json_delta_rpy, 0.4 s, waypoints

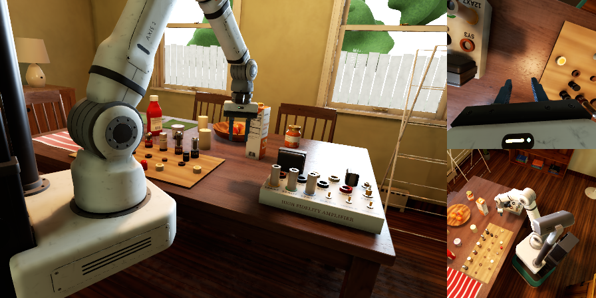R 519 69 147, 0 0 -100, -71 70 0, 41. Base. Camera -117 -536 400, 65 69 -32, 74 -67 6

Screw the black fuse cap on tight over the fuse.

{"arm": {"position": {"x": -49.9, "y": 138.4, "z": -16.0}, "rotation": {"roll": 0.5, "pitch": -0.2, "yaw": 7.0}}, "base": {"forward": 0.2, "left": 0.0, "turn_left": 0.0}}
